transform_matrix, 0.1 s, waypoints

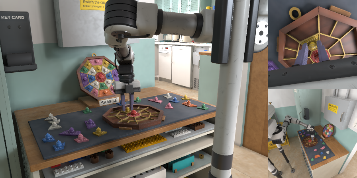R 621 259 39, 0 0 -100, -2 -100 0, 25. Base. Camera -309 513 365, 93 -29 -24, -30 -95 -3
matrix: 1.000 -0.019 0.000 0.621 -0.019 -1.000 -0.001 0.259 0.000 0.001 -1.000 0.039; gripper: 0.025
base: 0.000 0.000 0.000

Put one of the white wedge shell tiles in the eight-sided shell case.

matrix: 1.000 -0.011 0.006 0.622 -0.011 -1.000 0.006 0.255 0.006 -0.006 -1.000 0.067
